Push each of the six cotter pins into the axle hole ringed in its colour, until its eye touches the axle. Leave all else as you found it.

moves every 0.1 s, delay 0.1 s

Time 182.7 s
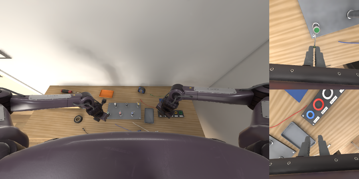C558 R552671302500600500570500429019e615567282 L442682297500600498591499459004e385567277 E500557

hold
L501500502
L503500505
L504500507
L504500509
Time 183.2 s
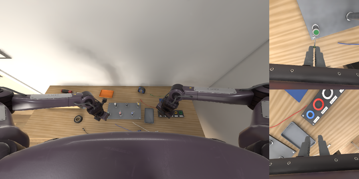C558 R552671302500600500570500429019e615567282 L442682298500600498591499459004e385568278 E500557

L505499510
L506499511
L505500509
L505499509
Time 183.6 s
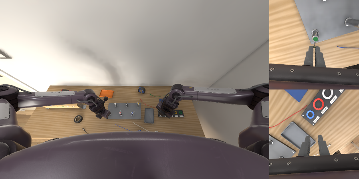C558 R552671302500600500570500429019e615567282 L444682301500600498591499459004e388568281 E500557

L504499508
L504500506
hold
hold
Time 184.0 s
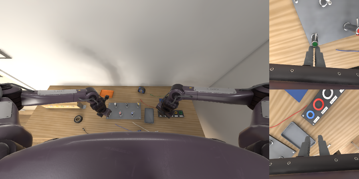C558 R552671302500600500570500429019e615567282 L445682304500600498591499459004e389569283 E500557

L501499501
L501499500501500500515
hold
hold
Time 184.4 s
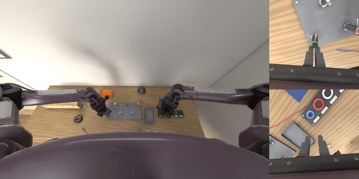C558 R552671302500600500570500429019e615567282 L445682304500600498591500459004e389569283 E500557

hold
hold
L500500499
L499500498
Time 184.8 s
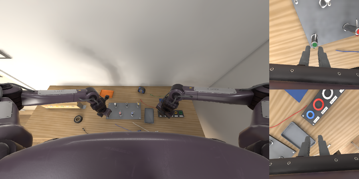C558 R552671302500600500570500429019e615567282 L445682304500600498591500459019e389569283 E500557

L498499497
L499497496
L499490495
L498480496
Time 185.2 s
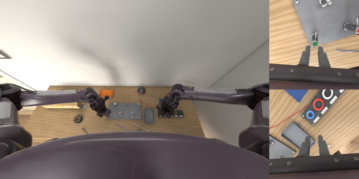C558 R552671302500600500570500429019e615567282 L445682303500600499591500459019e388568282 E500557

L499467497
L500458498
L500456499
L500459499e494481497
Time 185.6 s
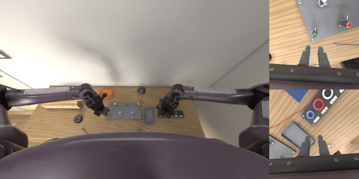C558 R552671302500600500570500429019e615567282 L444668302500600499591500459019e384563279 E500557

L500470499
L500483499
hold
L500498499
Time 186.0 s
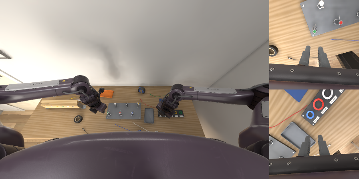C558 R552671302500600500570500429019e615567282 L444655302500600499591500459019e382557277 E500557

hold
hold
hold
L500500499
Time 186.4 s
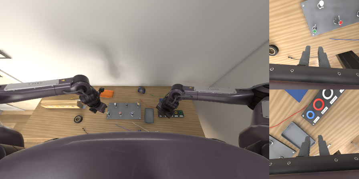C558 R552671302500600500570500429019e615567282 L444654302500600499591500459019e382556277 E500557

hold
hold
hold
hold
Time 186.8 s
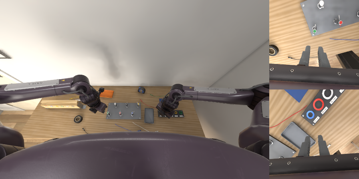C558 R552671302500600500570500429019e615567282 L444654302500600499591500459019e382556277 E500557

done
